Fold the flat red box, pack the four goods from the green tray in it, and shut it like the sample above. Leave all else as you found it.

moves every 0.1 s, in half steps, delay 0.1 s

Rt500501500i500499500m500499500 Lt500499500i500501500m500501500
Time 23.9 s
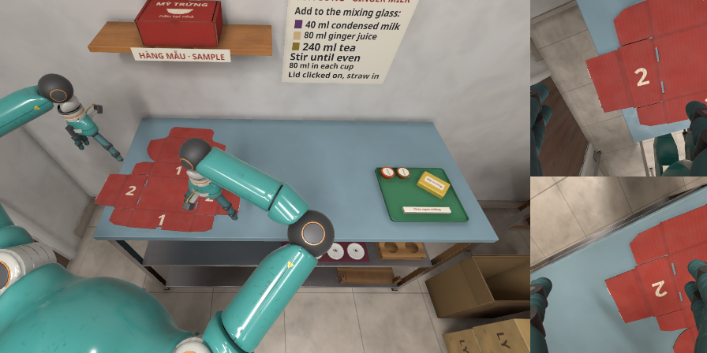C554 R462670340501600500408501538126t500425646i512574647m488574647e523625300 L365664389500600500592500461126t500575645i512426647m488426647e310625343

R500488500t500509500i500491500m500491500 L500488500t500491500i500509500m500509500
R500470500t500512500i500488500m500488500 L500470500t500488500i500512500m500512500
R500470500t500511500i500489500m500489500 L500468500t500489500i500511500m500511500
R500484500t500508499i500490499m500490499 Lt500495500i500499500m500499500
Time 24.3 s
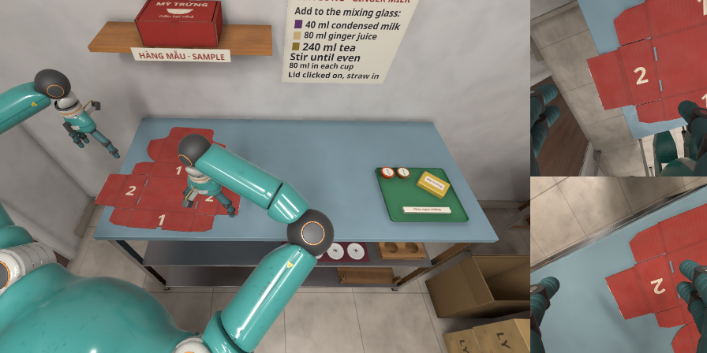C554 R462666340501600500408501538112t500435646i512564647m488564647e522623299 L365660389500600500592500461112t500566646i512436647m488436647e311624343

Rt500507500i500489500m500489500 Lt500494502i500505501m500505501
Rt500506500i500489500m500489500 Lt500502500i500504500m500504500
Rt500506500i500488500m500488500 Lt500500499i500503499m500503499
Rt500507500i500489500m500489500 Lt500499498i500502499m500502499
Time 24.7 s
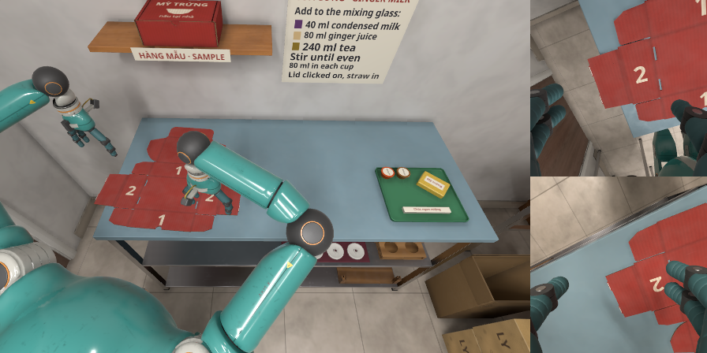C554 R462665340501600500408501538092t500443646i512552647m488552647e522622299 L365659389500600500592500461104t500562647i512441647m488441647e311623343

Rt500507500i500489500m500489500 Lt500494500i500503500m500503500
Rt500508500i500488500m500488500 Lt500501500i500501500m500501500
Rt500509500i500488500m500488500 Lt500496501i500504501m500504501
R500498500t500509500i500488500m500488500 L500496500t500501500i500499500m500499500
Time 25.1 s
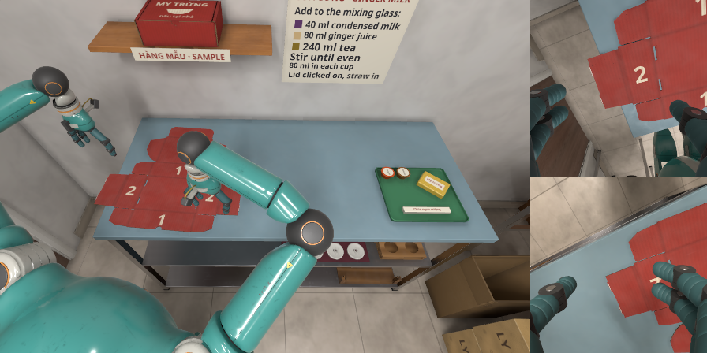C554 R462665340501600500408501538070t500451646i512538647m488538647e522622299 L365659389500600500592500461101t500560646i512442647m488442647e311623343

R500488500t500509500i500488500m500488500e499508508 L501486498e501500504
R499472497t500509500i500488500m500488500e498508514 L501472498e500494506
R498458499t500512500i500488500m500488500e496498513 L500460500e502484507
R500448500503500499500t500512500i500494500m500494500e493488510 L500450500501500498500e504478508
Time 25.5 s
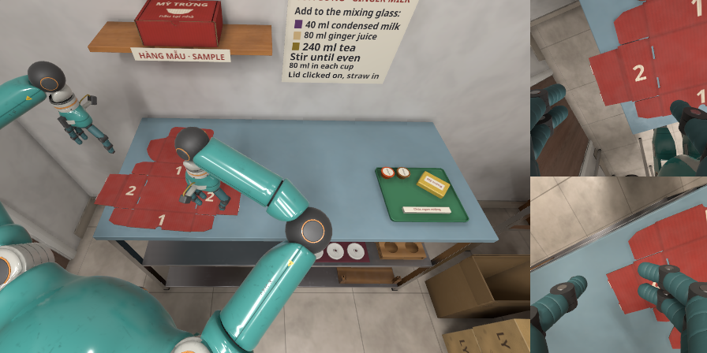C554 R462660339501600500408501538046t500462646i512525647m488525647e522623301 L365655389500600500592500462101t500560646i512442647m488442647e311623344

R500452500t500512500i500495500m500495500e494480506 L501454498e503474505
R499458497t500513500e493474502 L499456497e501468503
R500456500t500504499i500495499m500495499e494468500 L500454500502500501500e504464501
R500458500t500511496i500490497m500490497e492470498 L500458500e504466501
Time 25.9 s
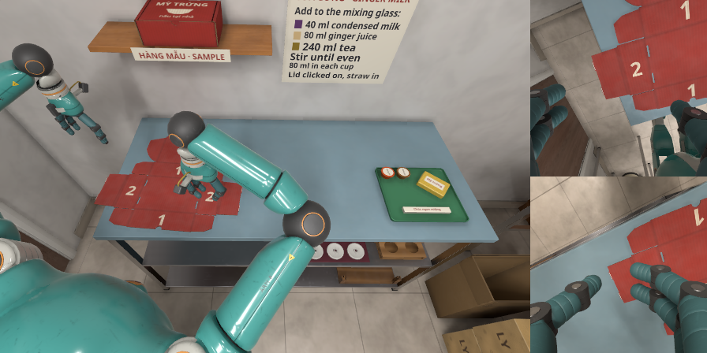C554 R462649339501600501408501538025t500477646i512519647m488519647e520619302 L364643388501600501592500462101t500560646i512442647m488442647e312617345

R500460500t500517492i500486494m500486494e492470498 L500460500e502468501
R500460500t500502501i500503501m500503501e493468496 L500460500e503464499
R500462500i500507502m500507502e494468494 L500462500e503464499
R500464500e492472493 L500464500e504466499
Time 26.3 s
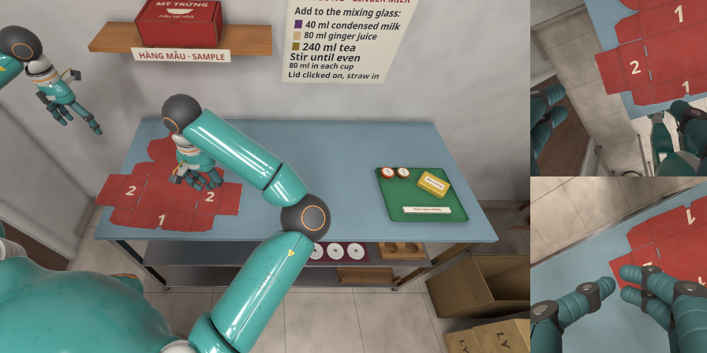C554 R462640339501600501408501538008t500486643i512511644m488511644e518612301 L364634388500600501592500462101t500560646i512442647m488442647e313609345

R499466502e490474493 L502468501498500499500e504470499
R501484503497500501500t500499500e492484491 L501484503e504476499
R503500503e494504498 L501502504497500501500e503496503
Le504508506
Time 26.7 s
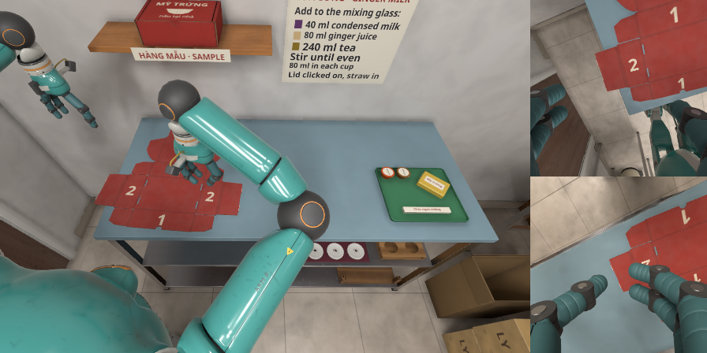C554 R462634339501600500408501538020t500480646i512518646m488518646e516606300 L365628389500600500592500462101t500560646i512442647m488442647e313602345

R500504500
hold
hold
L501498498
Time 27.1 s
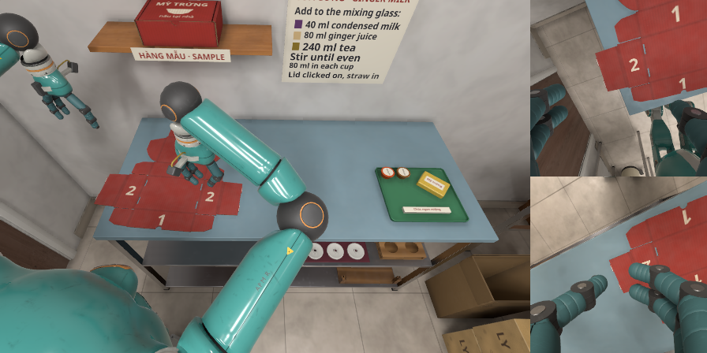C554 R462635340501600500408501538020t500480645i512518646m488518646e516608300 L365629389500600500592500462101t500560646i512442647m488442647e314603346

B502501508
B506502524
B511504541
B514506554
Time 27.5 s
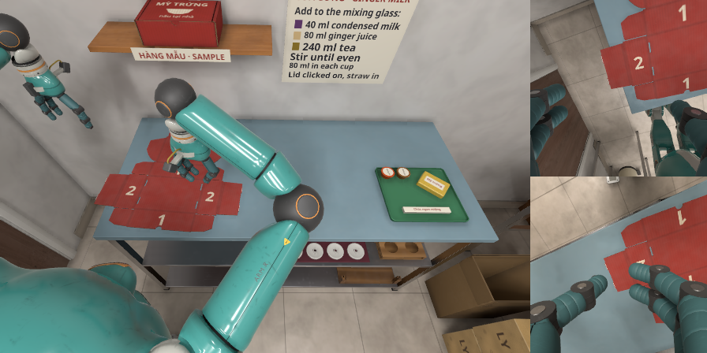C554 R457635343501600500406501534020t500480645i512518646m488518646e514608305 L358629388500600500594500466101t500560646i512442647m488442647e311603344

B516507562
B517507564
B515507560
B512506549
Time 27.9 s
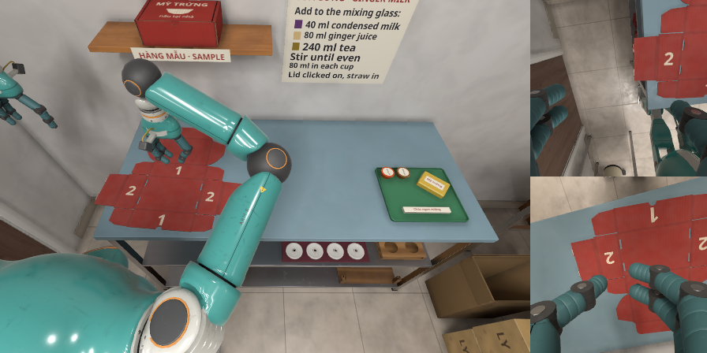C554 R437635359501600500401501516020t500480645i512518646m488518646e502608330 L331629384500600500599500484101t500560646i512442647m488442647e294603332

B509504534
R501498498500500500500 B504502517
L503498499
hold
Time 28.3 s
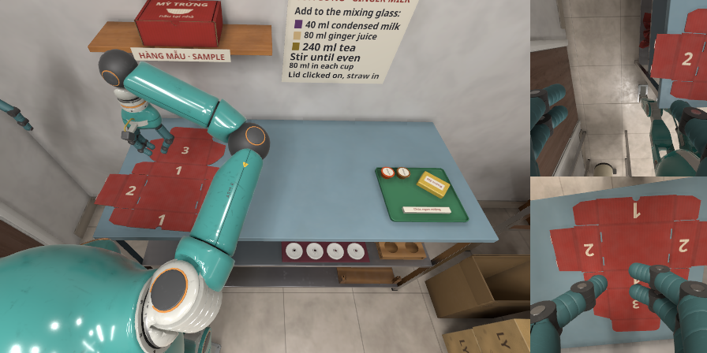C554 R426635365501600500400501507020t500480645i512518646m488518646e491608345 L319630381500600500600500493101t500560646i512442647m488442647e285603323

hold
hold
hold
hold
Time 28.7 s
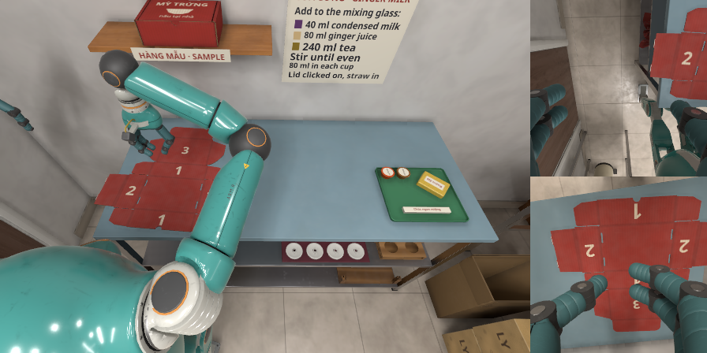C554 R427635364501600500400501507020t500480645i512518646m488518646e491608344 L319629380500600500600500493101t500560646i512442647m488442647e285603324

hold
L500500500
L504502501501502498500
L510506501499504496500
R500500500 L520510502499506491500
L530512504498508487500
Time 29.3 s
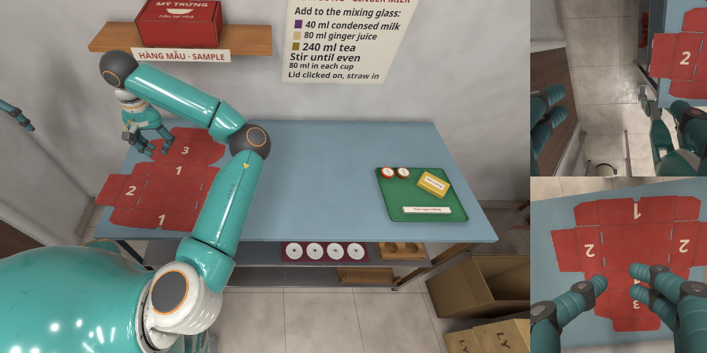C554 R427635365501600500400501507020t500480645i512518646m488518646e491608344 L320630381501600500600499491101t500560646i512442647m488442647e285604324

L541516505499512483500e499502502
L551518504499514479500e501500503
L560520503498516474500e503504505
L569520501498516468500e501510504
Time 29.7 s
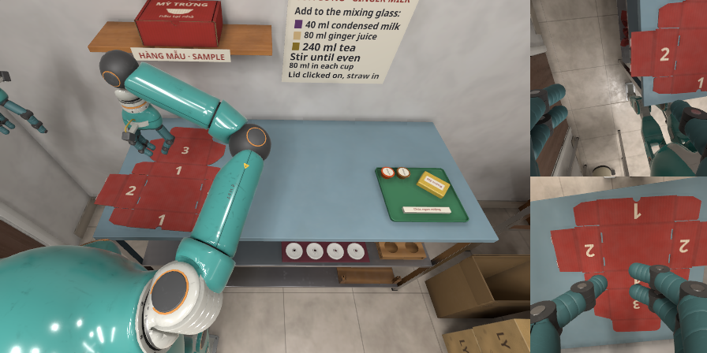C554 R427635365501600500400501507020t500480645i512518646m488518646e491608344 L330634382514599498598486483101t500560646i512442647m488442647e285605325

L578518500499514464500e501508504
L587518499498514461500e502512507
L592512496497514457500e505510510
L596506495495510452500e502516507
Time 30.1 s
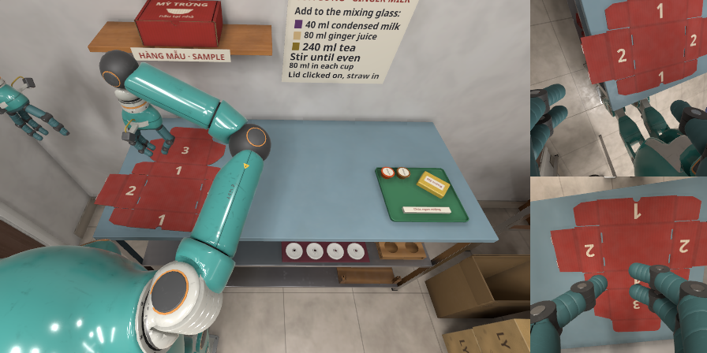C554 R427635365501600500400501507020t500480645i512518646m488518646e491608345 L347638382539592494588461472101t500560646i512442647m488442647e286607326

L595498497494506448500e502516507
L596498502493500445500e503518509
L592486509493494445500e505514510
L585482517493488445500e502520507
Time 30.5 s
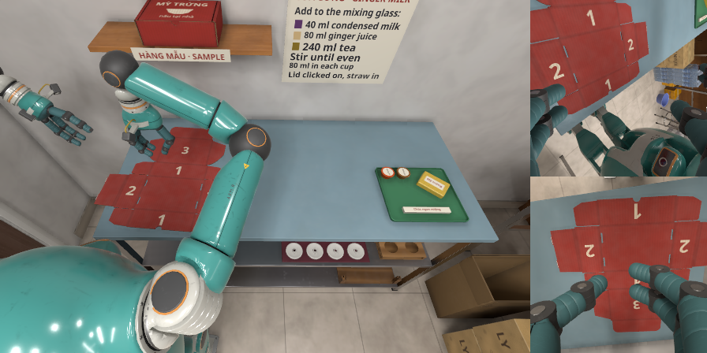C554 R427635365501600500400501507020t500480645i512518646m488518646e491608344 L370638382570571488565430471101t500560646i512441647m488441647e287610329

L575482527490480446500e502520507
L565484538485472449500e505520510
L552490553483464455500e504520508
L538504565479456460500e504522508
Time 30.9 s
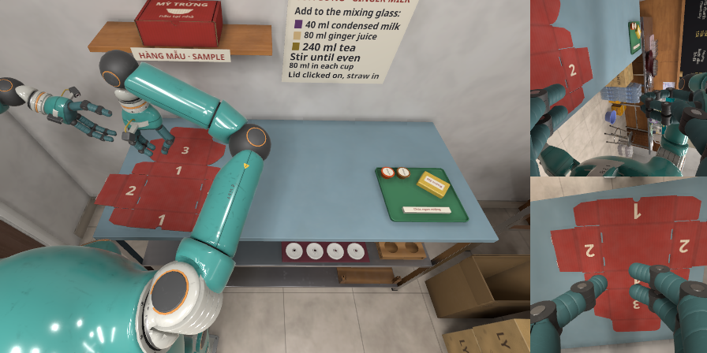C554 R427635365501600500400501507020t500480645i512518646m488518646e491608344 L387633388593537496536408484101t500560646i512441647m488441647e288614331

L523522573477452467500e504524508
L508546580473446474500e504526508
L492570582468442483500e503524505
L478594575464442495500e504524506
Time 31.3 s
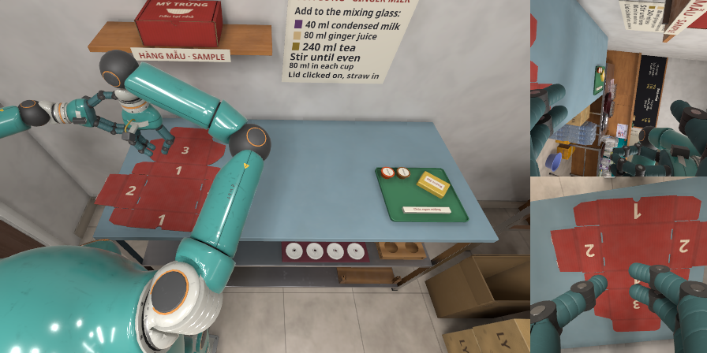C554 R427635365501600500400501507020t500480645i512518646m488518646e491608344 L393637404595514526512401509101t500560646i512441647m488441647e289619333

L470614562463444505500e504526506
L473630546460448512500
L487632527460456519500e519532519
L520612511467468523500e536534531
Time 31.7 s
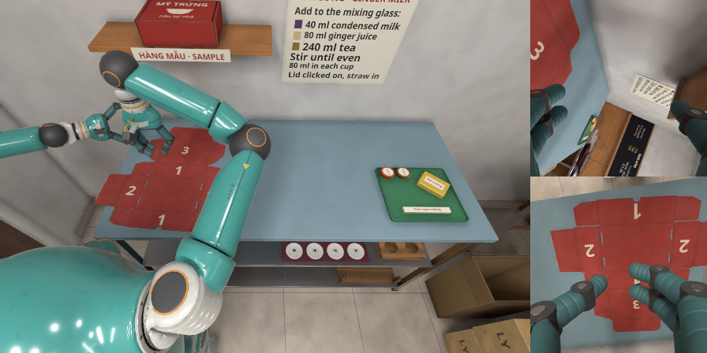C554 R427635364501600500400501507020t500480645i512518646m488518646e491608344 L387662419577527558503408539101t500560646i512441647m488441647e291625335

L559592492472482527500e555538543
L587562486477492526500e571538548
L581548484476496528500e574530545
L548542488472492529500e566516536
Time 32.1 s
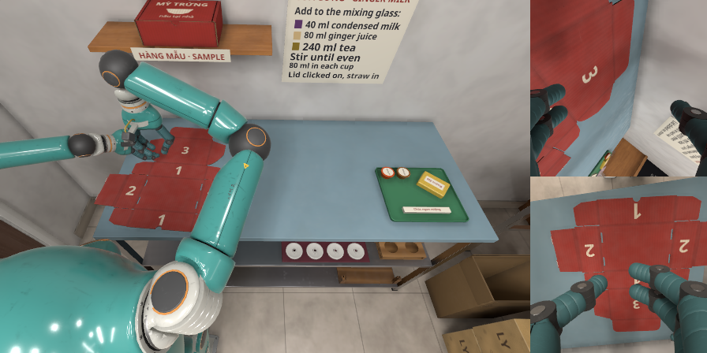C554 R427635365501600500400501507020t500480645i512518646m488518646e491608344 L397683419560553560511420559101t500560646i512441647m488441647e302633344

L511542493467484529500e554504528
L482536496465480529500e543492522
L466528493464478528500e536486518
L460522487464478528500e531484516
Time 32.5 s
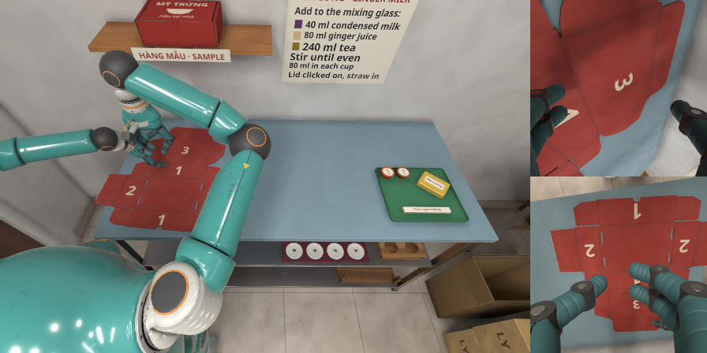C554 R427635365501600500400501507020t500480645i512518646m488518646e491608344 L401693417541577549519440578101t500560646i512441647m488441647e315635350

L462514481464480526500
L466508476465482522500
L470498476469486519500
L473496472471490518500
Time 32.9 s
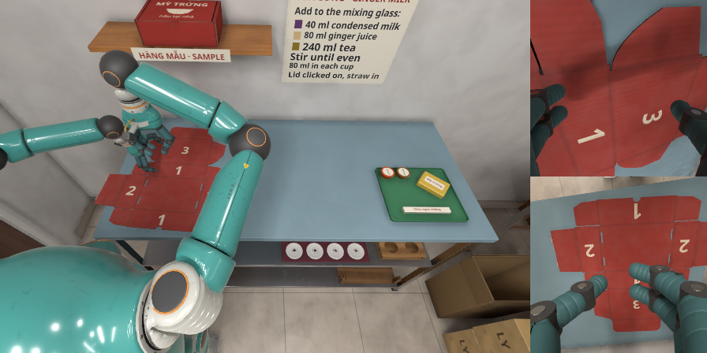C554 R427635365501600500400501507020t500480645i512518646m488518646e491608345 L393696412519593530514467593101t500560646i512441647m488441647e321631353

L480492472474490517500
L483490474477492513500
L487490475480494510500
L490490478484496510500
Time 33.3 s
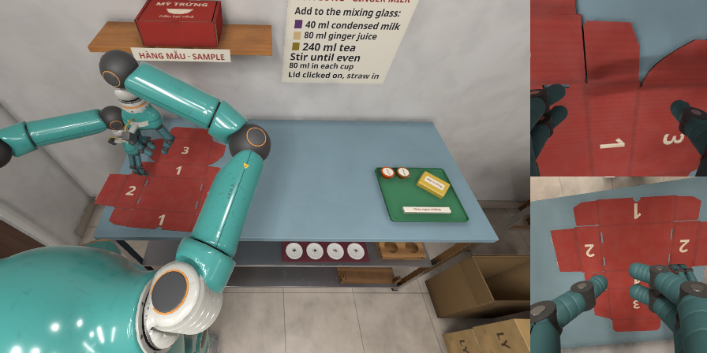C554 R427635365501600500400501507020t500480645i512518646m488518646e491608344 L387695406506599511509488599101t500560646i512441647m488441647e325628355

L493492483487498508500
L495492490490498505500
L498494493
L499498497497500501500
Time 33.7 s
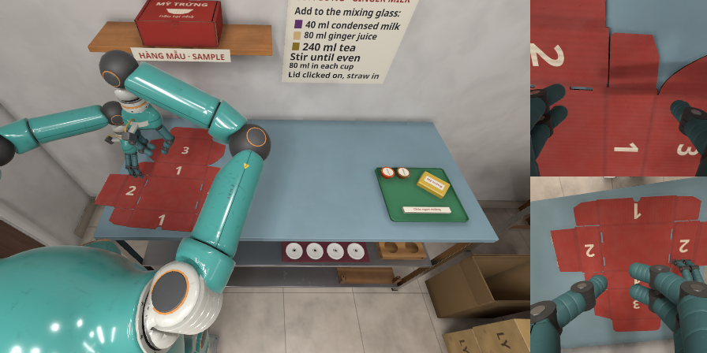C554 R427635365501600500400501507020t500480645i512518646m488518646e491608344 L386693401500600501507499600101t500560646i512441647m488441647e327627356

hold
hold
hold
R500504500500502500500
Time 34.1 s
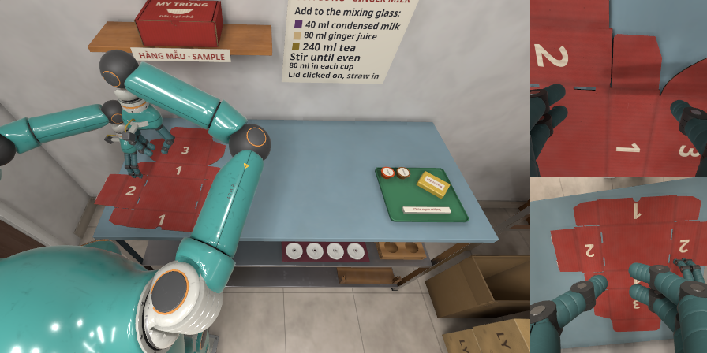C554 R427635365501600500400501507020t500480645i512518646m488518646e491608344 L385693401500600500507500600101t500560646i512441647m488441647e327627356

R495516503502506501500
R490534505506514500500
R486556506510522501500
R479574506512530502500
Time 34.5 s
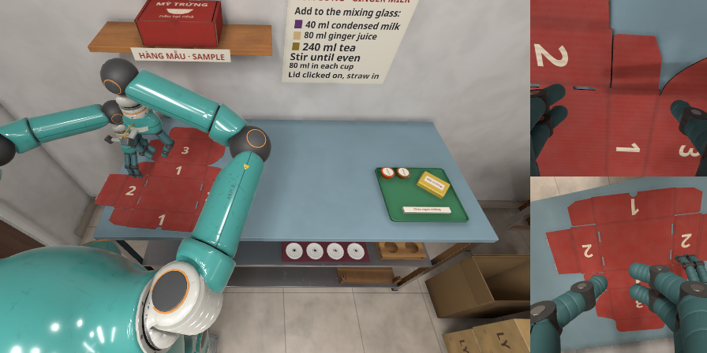C554 R426640365501600503401500515020t500480645i512518646m488518646e491610345 L385693401500600500507500600101t500560646i512441647m488441647e327627356

R474588502513536504500
R468598494515538511500
R463602484516538516500
R458602474512536521500
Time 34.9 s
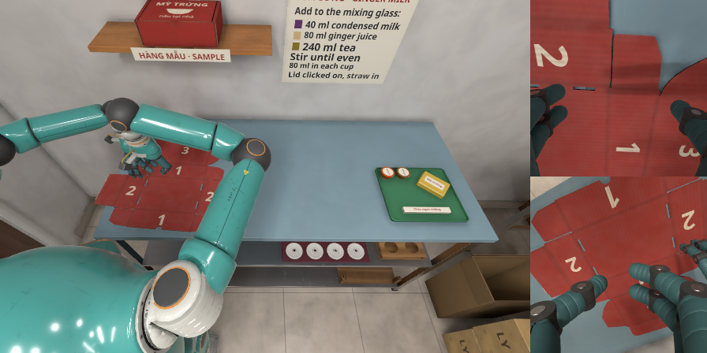C554 R419661365498599514409492541020t500480645i512518646m488518646e492620346 L385693401500600500507500600101t500560646i512441647m488441647e327627356

R452598461510536526500
R451588449505534531500e506568489
R452572440500528534500e506560487
R454558435498524533500e506556487
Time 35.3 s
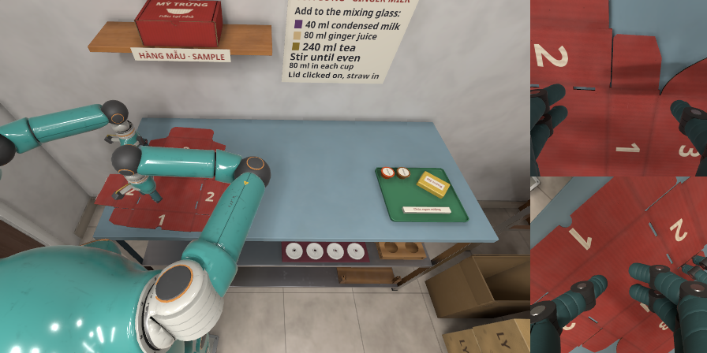C554 R408681356482596522426472561020t500480645i512518646m488518646e492636345 L385692401500600500507500600101t500560646i512441647m488441647e327627356

R458546434494522532500e504552487
R466530443493516529500e504540487
R475520454491512522500e506532489
R485512470493508515500e502522492
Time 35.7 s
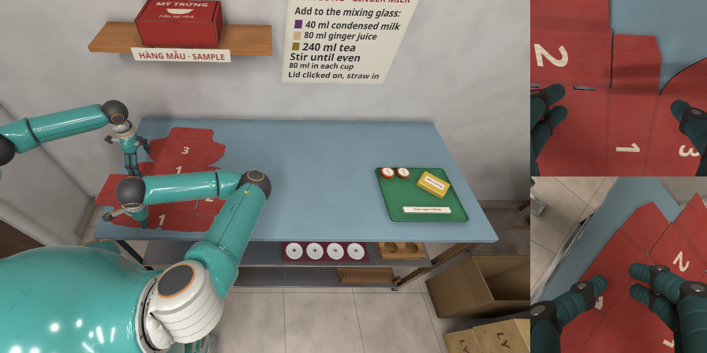C554 R399690342464591522444460573020t500480645i512518646m488518646e493646342 L385693401500600500507500600101t500560646i512441647m488441647e327627356

R492504485
R497502495
hold
hold
R499520504 L497520501
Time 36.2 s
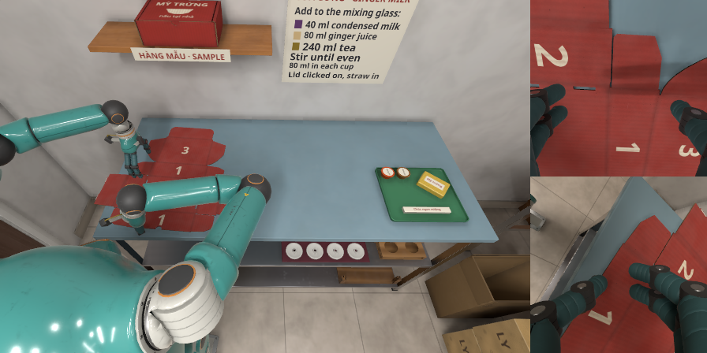C554 R398691339461590521447460575020t500480645i512518646m488518646e493649341 L385693401500600500507500600101t500560646i512441647m488441647e327627356

R498538506 L496542505
R500544506 L496550505
R500542506 L498544506
R499532504 L499534504e503510499
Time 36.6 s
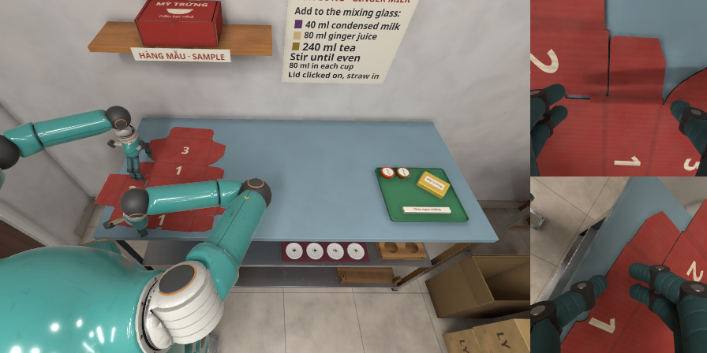C554 R398697340461590521447460575020t500480645i512518646m488518646e493653339 L385700402500600500507500600101t500560646i512441647m488441647e328631356

R500520500 L500522500
R500514500 L500516500
R500514500500502500500 L500514500
R500510500 L498514499
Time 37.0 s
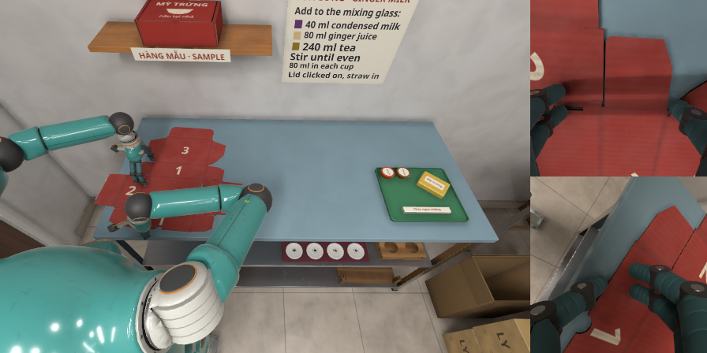C554 R397703340461590521447460575020t500480645i512518646m488518646e494656338 L385705402500600500507500600101t500560646i512441647m488441647e329633356

Li500501500m500501500
hold
Lt500500499
hold
Rt500498501 L498520499
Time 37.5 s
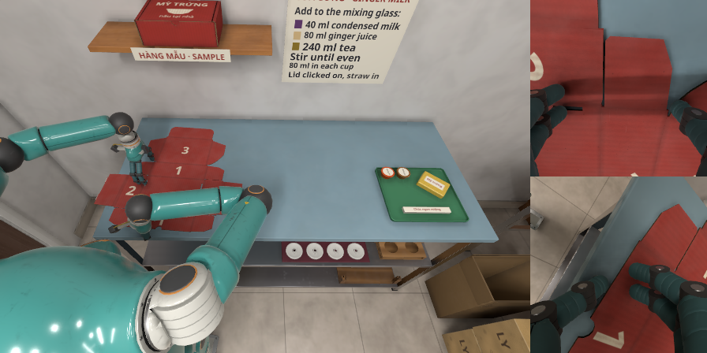C554 R397704340461590521448460575019t500482645i512518646m488518646e494657337 L385705402500600500507500600102t500560646i512441646m488441646e329633356

L499522497
L499524497t500500501i500502501m500502501
Rt500498501 L499526497
hold
Rt500497501 Li500503501m500503501
hold
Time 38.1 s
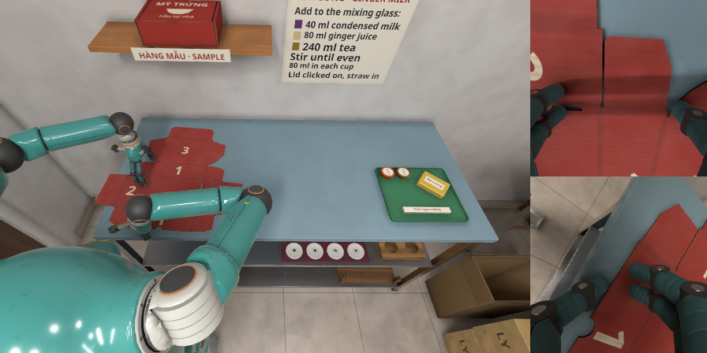C554 R398704340461590521448460575019t500482645i512518646m488518646e494657337 L385705402500600500507500600102t500560645i512440646m488441646e329633356

hold
R501504511 L499528497t500499501m500503501
R500506521 Li500503501
R502506528500500500500t500496502 Li500504502
R502504526 Lm500504501
R503504518t500495502
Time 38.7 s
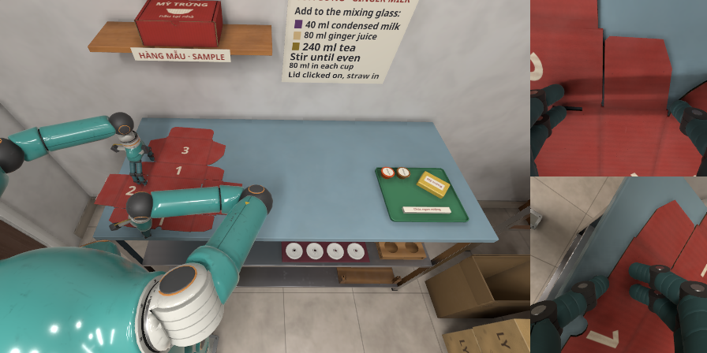C554 R397704343461590521448460575019t500482645i512518646m488518646e494657338 L385705402500600500507500600102t500560645i512441646m488441646e329633356

hold
hold
R504504514504500499500
R505500516509500499500
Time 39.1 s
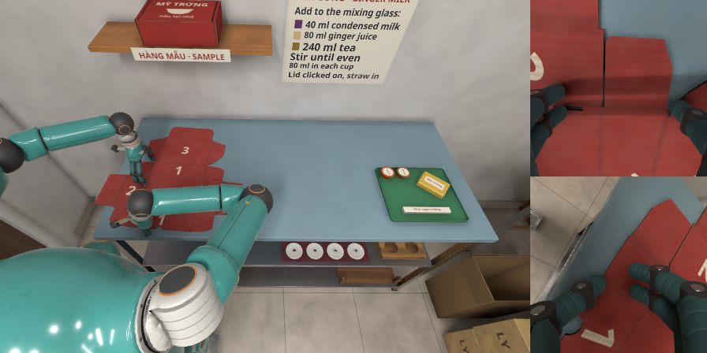C554 R397703344461590521448460575021t500480646i512518646m488518646e494656338 L385705402500600500507500600102t500560645i512441646m488441646e329633356

R506494514513500498500
R505490510516502497500 Lt500498501
R503488505518500497500t500503500 Li500504501m500503501
R501484504521500499500t500505499e492490506
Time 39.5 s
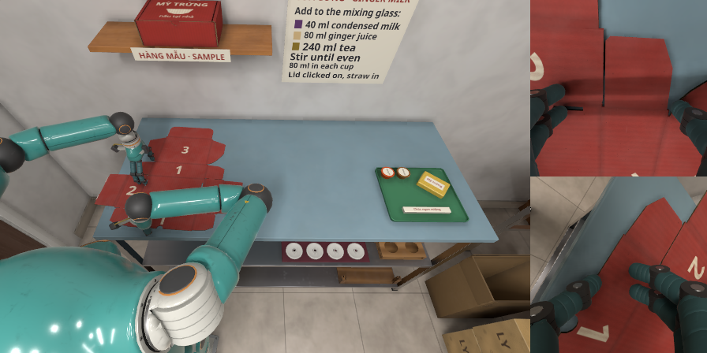C554 R398702344462588529447454572026t500474647i512518646m488518646e494656338 L385705402500600500506500600102t500560646i512441647m488441646e329633356

R501478504526500498500t500506498
R500472506530500497500t500508498
R501472509533500496500t500509497 L499530497t500497500
R500476506530500497500t500504499 L499532497
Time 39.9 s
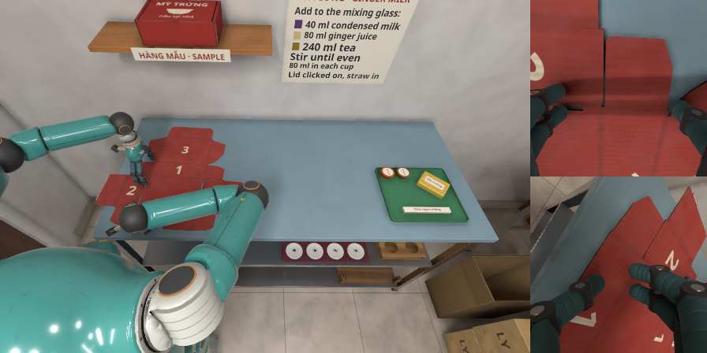C554 R398697345463581545447441561021t500480646i512518646m488518646e491655339 L385705402500600500506500600102t500560646i512441646m488442647e329633356

R500476513521500499500t500500499
R502476520511500499500t500499500
R503474530506500500500 Lt500497501i500505502
R504474541506500500500
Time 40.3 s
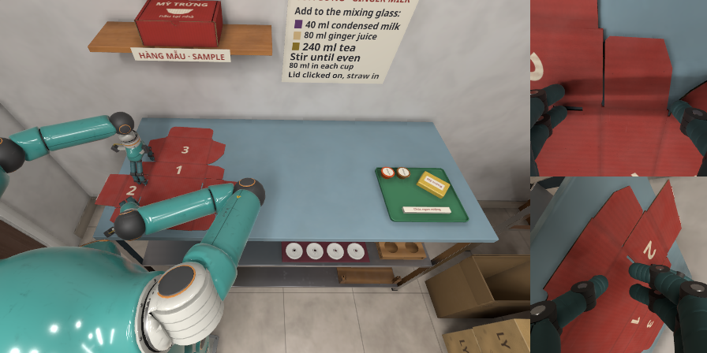C554 R398691348464574556446434552020t500481645i512518646m488518646e489653341 L385705403500600500506500600102t500560645i512441646m488441646e330633356

R503482549509500499500e511474506 Lm500504502
R504492554511500497500e511478504
R506502552511500499500e515490499
R504508552508500501500 Lt500497501m500504501
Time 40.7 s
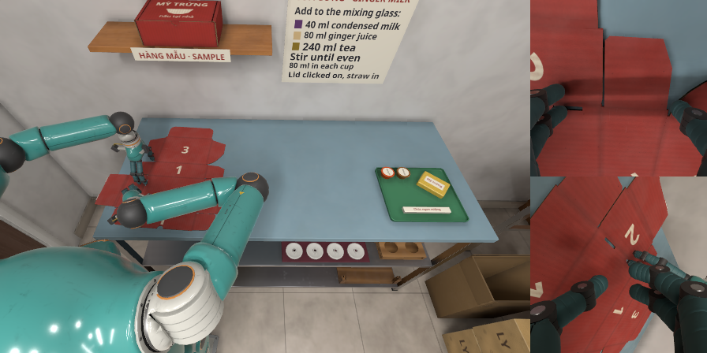C554 R399687358464570562445431547020t500481645i512518646m488518646e491648342 L385705403500600500506500600102t500560645i512441647m488441647e330633356

R504510541
R503510530 L497530497
R502512526 Lt500496501m500504501
R503514524 Li500506501
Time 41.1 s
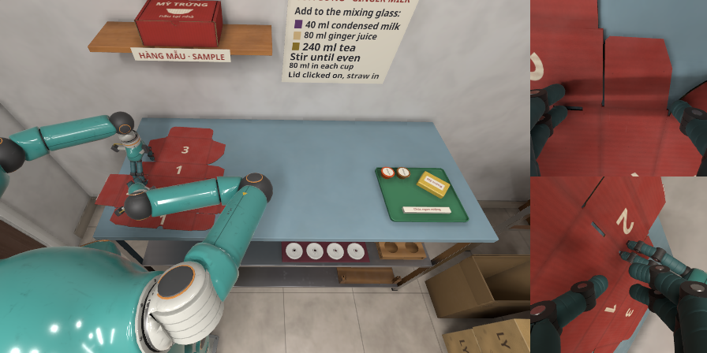C554 R399689366464568564445429545020t500481645i512518646m488518646e494648341 L385705403500600500506500600102t500560645i512441647m488441647e330633356

R501516521
R501512515
R501486492 Lm500505500
R496458467498500499500e491478510
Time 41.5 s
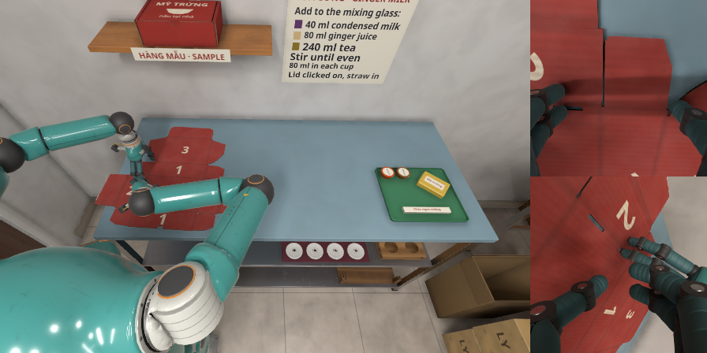C554 R400691369464569563445430545020t500481645i512518646m488518646e495649340 L385705403500600500506500600102t500560645i512441647m488441647e330633356

R493452449e483474513 Li500506501
R494462441496500501500e479484512 Li500506501
R494480435489500501500e476498509
R492498432485500501500e473510506 L497530497m500504501
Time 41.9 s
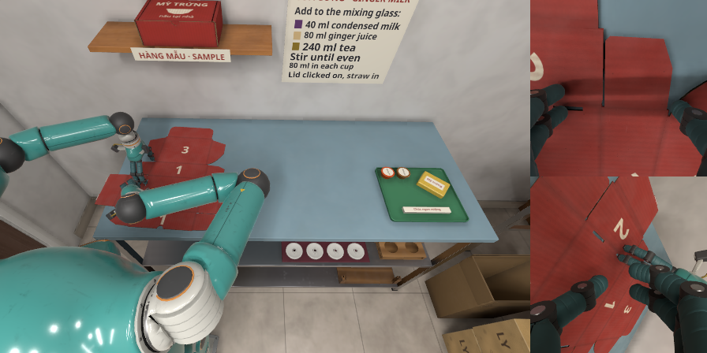C554 R399682357464570562446430547020t500481645i512518646m488518646e492645343 L385705403500600500506500600101t500560645i512441646m488442646e330633356

R494522435487500500500e472526502 Lt500495501
R495538444492500499500e476536496
R495526469
R499510491 Li500507501
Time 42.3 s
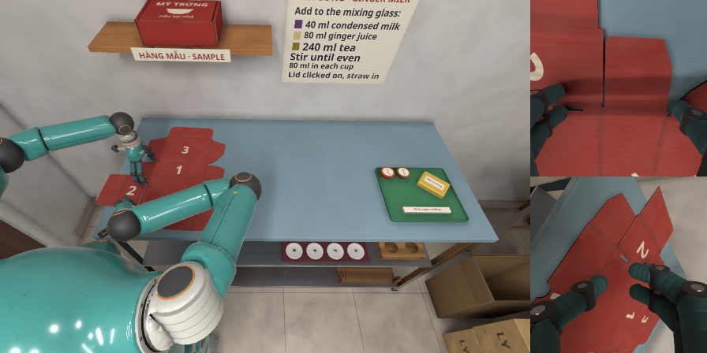C554 R398686343464574556446434552020t500481645i512518646m488518646e486650343 L385705403500600500506500600101t500560645i512441646m488442646e329633356

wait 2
Li500507502
hold
R500502506
Lt500494501
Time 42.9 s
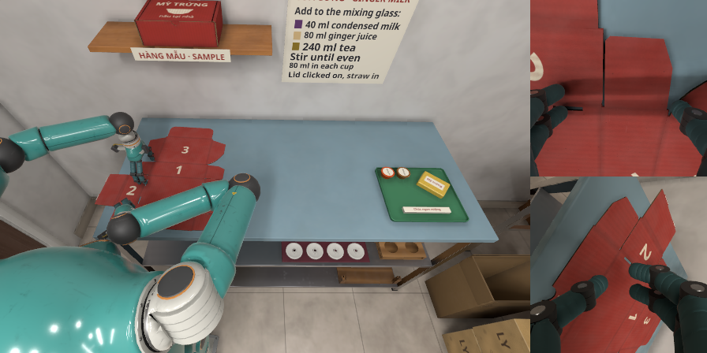C554 R398687343464574556446434552020t500481645i512518646m488518646e486651343 L385705403500600500506500600101t500560645i512441646m488442646e329633356

Lm500503502
R499502504
Li500508502
hold
B496500500
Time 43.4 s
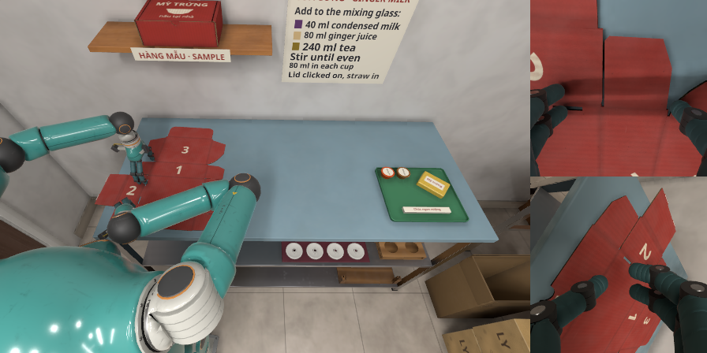C554 R398687343464574556446434552020t500481645i512518646m488518646e486651343 L385705403500600500506500600101t500560645i512441647m488441647e330633356

B484500500
B472500500
L497532482502502501500 B467500499
Li500498501m500493500 B474500499
